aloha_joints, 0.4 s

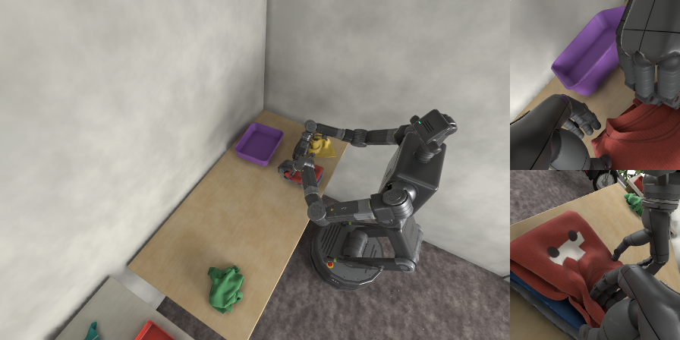R joints 46 14 -30 63 66 -88 -75, 527 -107 72, 4 0 -100, -9 100 -1, 37, tips 15 21 124, 21 73 126, 4 72 125, -13 73 122, -28 74 109. L joints 54 19 -69 83 26 -65 50, 556 33 71, 3 0 -100, -97 22 -3, 37, tips 16 -21 124, 21 -73 126, 4 -72 125, -12 -73 121, -28 -75 109. Torso joints 347. Base. Camera 243 972 1383, 30 -52 -80, -86 -50 0
[0.938, 0.339, -1.201, 1.455, 0.453, -1.141, 0.866, 0.38, 0.016, -0.021, 0.124, 0.021, -0.073, 0.126, 0.004, -0.072, 0.125, -0.012, -0.073, 0.121, -0.028, -0.075, 0.109, 0.804, 0.252, -0.517, 1.099, 1.148, -1.538, -1.309, 0.38, 0.015, 0.021, 0.124, 0.021, 0.073, 0.126, 0.004, 0.072, 0.125, -0.013, 0.073, 0.122, -0.028, 0.074, 0.109, 0.347, 0.000, 0.000, 0.000]

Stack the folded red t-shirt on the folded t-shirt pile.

[0.945, 0.330, -1.198, 1.428, 0.459, -1.128, 0.853, 0.38, 0.015, -0.022, 0.124, 0.021, -0.073, 0.126, 0.004, -0.072, 0.125, -0.012, -0.073, 0.121, -0.028, -0.075, 0.109, 0.806, 0.259, -0.513, 1.096, 1.152, -1.543, -1.318, 0.38, 0.015, 0.022, 0.124, 0.021, 0.072, 0.125, 0.004, 0.072, 0.125, -0.013, 0.072, 0.122, -0.027, 0.074, 0.109, 0.347, 0.000, 0.000, 0.000]
